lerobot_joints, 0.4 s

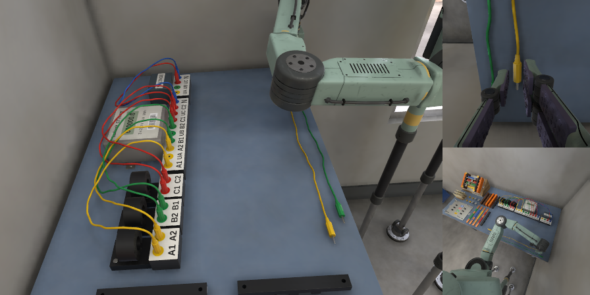R joints 13 95 81 113 -97 -93 -15, 375 -436 54, -3 -7 -100, 93 -37 0, 18. Torso joints 621. Base. Camera 924 365 617, -26 -69 -68, -91 41 -6
{"j1.pos": 12.7, "j2.pos": 94.6, "j3.pos": 80.9, "j4.pos": 113.2, "j5.pos": -96.8, "j6.pos": -92.5, "j7.pos": -14.8, "grip.pos": 15, "t1.pos": 620.7, "forward.pos": 0.0, "left.pos": 0.0, "turn_left.pos": 0.0}

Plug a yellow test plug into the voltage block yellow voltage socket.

{"j1.pos": 12.5, "j2.pos": 92.7, "j3.pos": 83.1, "j4.pos": 113.8, "j5.pos": -94.2, "j6.pos": -91.2, "j7.pos": -14.6, "grip.pos": 15, "t1.pos": 620.7, "forward.pos": -0.1, "left.pos": 0.2, "turn_left.pos": 0.0}
